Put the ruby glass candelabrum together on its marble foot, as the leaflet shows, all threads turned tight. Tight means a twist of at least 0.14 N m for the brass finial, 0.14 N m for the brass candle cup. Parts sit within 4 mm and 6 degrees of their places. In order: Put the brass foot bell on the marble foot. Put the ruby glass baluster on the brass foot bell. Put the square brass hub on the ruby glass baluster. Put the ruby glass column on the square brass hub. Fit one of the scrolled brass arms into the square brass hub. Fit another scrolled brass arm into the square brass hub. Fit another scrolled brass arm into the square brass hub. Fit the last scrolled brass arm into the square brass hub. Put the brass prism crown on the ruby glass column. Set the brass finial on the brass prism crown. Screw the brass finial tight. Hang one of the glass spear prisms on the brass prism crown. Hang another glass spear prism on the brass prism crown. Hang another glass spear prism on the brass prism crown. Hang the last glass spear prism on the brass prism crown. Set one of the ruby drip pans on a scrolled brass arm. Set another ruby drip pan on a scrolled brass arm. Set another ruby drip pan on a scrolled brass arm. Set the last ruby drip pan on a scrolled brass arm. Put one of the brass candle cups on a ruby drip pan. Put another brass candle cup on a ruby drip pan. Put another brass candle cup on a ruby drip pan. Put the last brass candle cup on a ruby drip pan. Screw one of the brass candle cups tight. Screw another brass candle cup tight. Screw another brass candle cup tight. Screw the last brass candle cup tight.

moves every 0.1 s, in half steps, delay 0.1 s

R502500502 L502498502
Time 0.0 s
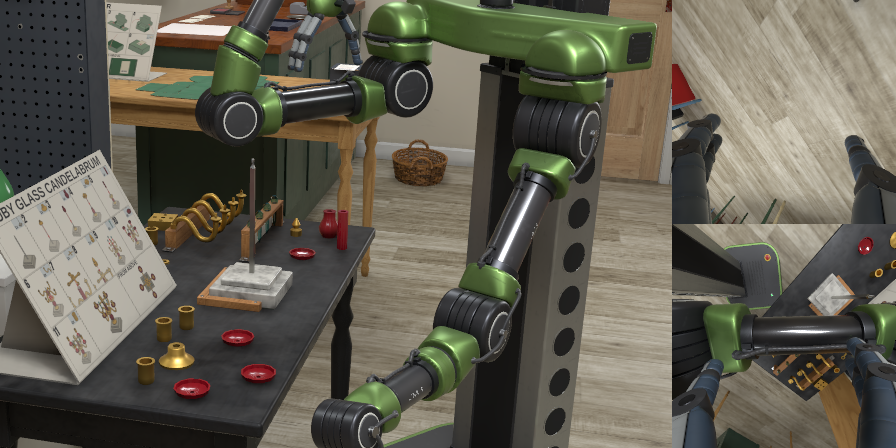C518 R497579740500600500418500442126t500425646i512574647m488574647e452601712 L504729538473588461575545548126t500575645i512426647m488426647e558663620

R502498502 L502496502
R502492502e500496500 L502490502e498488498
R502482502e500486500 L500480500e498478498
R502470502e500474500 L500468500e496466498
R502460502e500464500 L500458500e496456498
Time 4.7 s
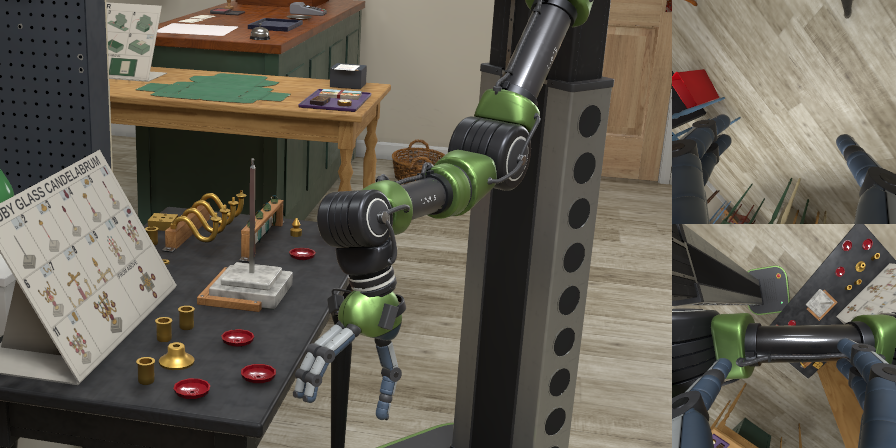C518 R497508737517599497416513448108t500437646i512562647m488562647e450539721 L506657546473588461583542538108t500563646i512438647m488438647e562598630

R448554448474546412500t500511500i500489500m500489500 L520522641485554472500t500489500i500511500m500511500
R430566443467556407500t500512500i500488500m500488500 L521522643485554470500t500488500i500512500m500512500
R418578444462562409500t500511500i500489500m500489500 L521524643486554468500t500488500i500512500m500512500
R410594447462568411500t500511500i500489500m500489500 L521524643486554468500t500489500i500512500m500512500
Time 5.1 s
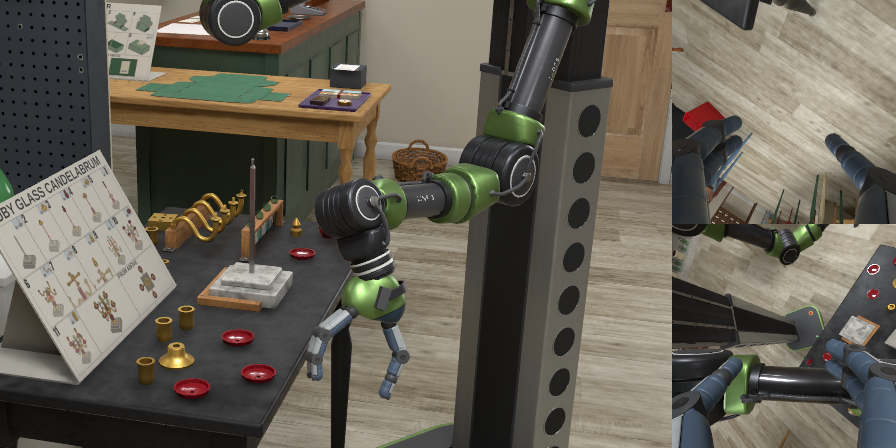C518 R489516728558577475420549465082t500450646i512549647m488549647e456571742 L508661569476589461595529507081t500550646i512452647m488452647e571608649

R405606453462572413500t500511500i500488500m500488500 L522524641486556468500t500488500i500512500m500512500
R405622455464574415500t500503500i500498500m500498500 L520522637485554470500t500488500i500512500m500512500
R406634457466576415500t500511498i500491499m500491499 L519520627487550472500t500494499i500505499m500505499
R417646456470576416500t500501500i500499500m500499500 L516518605489540477500t500498500i500502500m500502500
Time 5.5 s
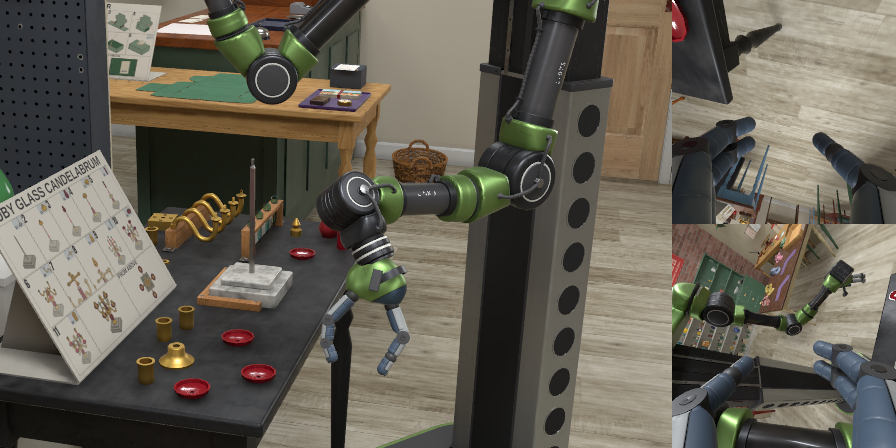C518 R473533719569534436442579480062t500460646i512539647m488539647e481599757 L511665592480590461596511475053t500536646i512465647m488465647e582613663

R425652455476576413500t500511498i500491499m500491499 L513514576492530483500t500494499i500504499m500504499
R433652450480574411500t500500501i500499500m500499500 L507508543495518489500t500485497i500511498m500511498
R436650446487572408500 Lt500497500i500502500m500502500
R434644444493570405500 L501500506t500503501i500499501m500499501
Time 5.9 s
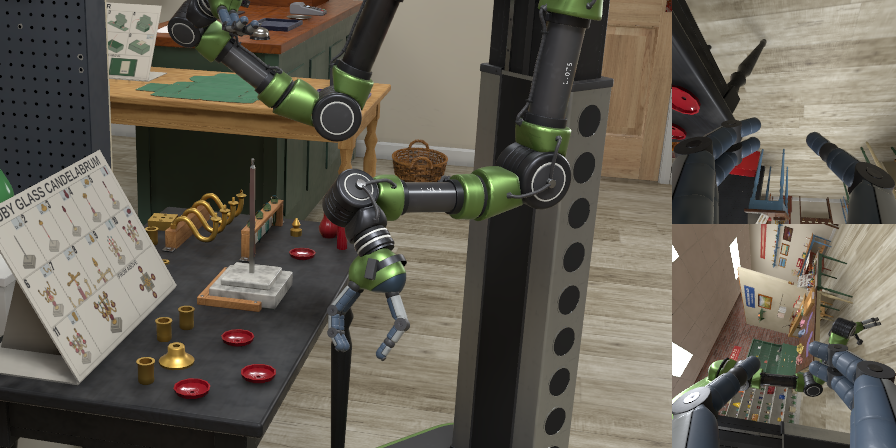C518 R460556711542493410480597484049t500467645i512533646m488533646e516613760 L513667605482590460591500459038t500527644i512472645m488472645e587614667

R430638447497568403500t500498500
R418634458502566402500
R409634471506566400500
R399638488510566400500
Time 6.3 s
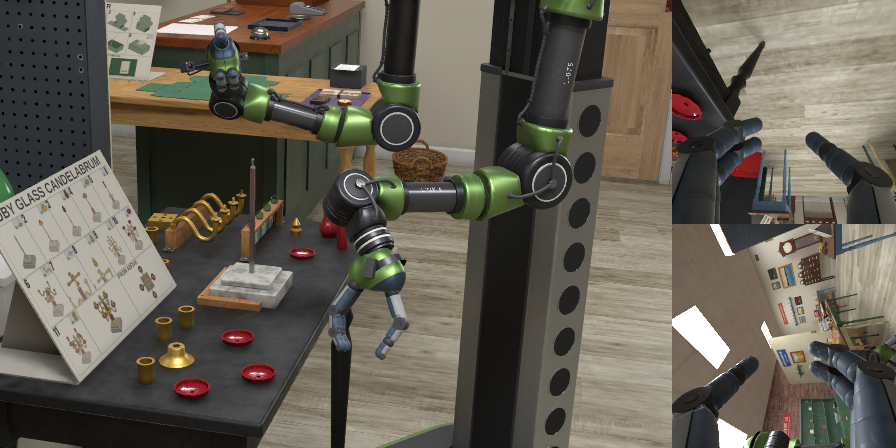C518 R446579702498480402528594480053t500464646i512534646m488534646e540614762 L513667605482590460591500458046t500532646i512469647m488469647e587614667

R393640505512566401500
R394642528513566403500
R404638543513566409500
R428612548511556427500
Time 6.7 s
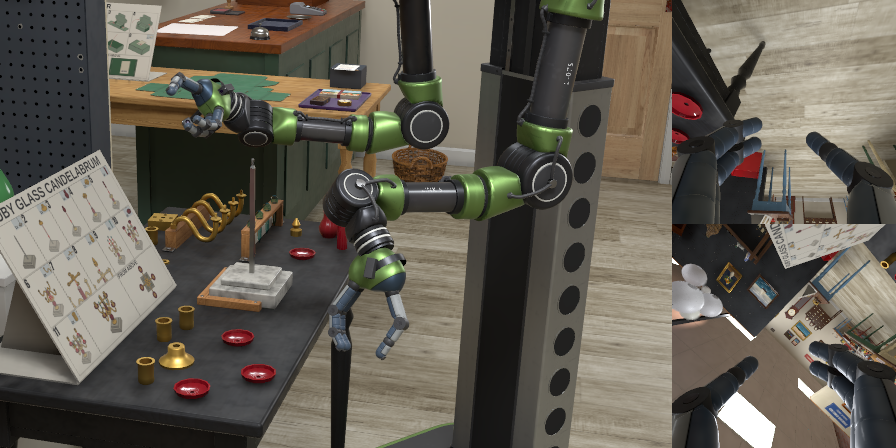C518 R428603704457500410566569468053t500464645i512534646m488534646e549613764 L513667605482590460591500458047t500532646i512469647m488469647e587614667

R455580543508542447500
R471556537507530461500
R480540530503524472500
R487524521502516482500
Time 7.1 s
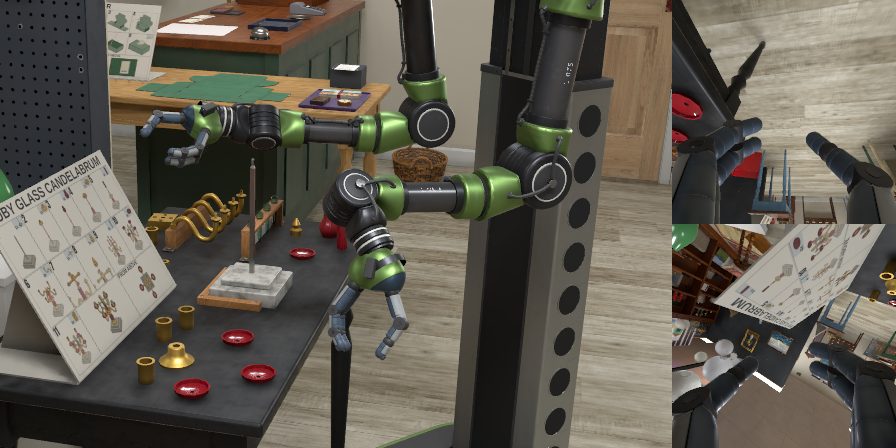C518 R419618711440521423575548454054t500464645i512534646m488534646e550612765 L513667605482590460591500458047t500532646i512469647m488469647e587614667

hold
hold
hold
hold
